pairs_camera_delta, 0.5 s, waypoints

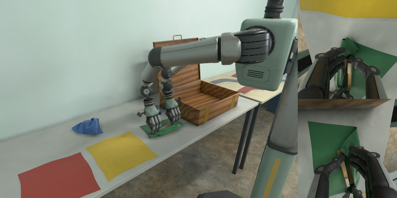R 156 136 1286, 20 96 20, 59 5 -81, 10, tips 0 -15 145, 23 13 147, 0 13 146, -23 13 146. L 29 178 1192, 18 97 18, -61 -4 80, 10, tips 0 14 145, 23 -13 147, 0 -13 146, -23 -13 147. Base. Camera 684, 2 -91 -41

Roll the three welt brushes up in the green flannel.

R: position x=-8 y=-10 z=+5 rotation rx=+1.9 ry=-2.0 rz=+2.4 grip=+11 thumb thumb_x=+0 thumb_y=-6 thumb_z=+0 index index_x=+0 index_y=+7 index_z=+0 middle middle_x=+0 middle_y=+8 middle_z=+1 ring ring_x=+0 ring_y=+7 ring_z=+0 | L: position x=-8 y=-9 z=+5 rotation rx=+2.3 ry=-0.9 rz=+2.0 grip=+9 thumb thumb_x=+0 thumb_y=+6 thumb_z=+0 index index_x=+0 index_y=-6 index_z=+0 middle middle_x=+0 middle_y=-6 middle_z=+0 ring ring_x=+0 ring_y=-6 ring_z=+0 | base forward=+0 left=+0 turn_left=+0.0
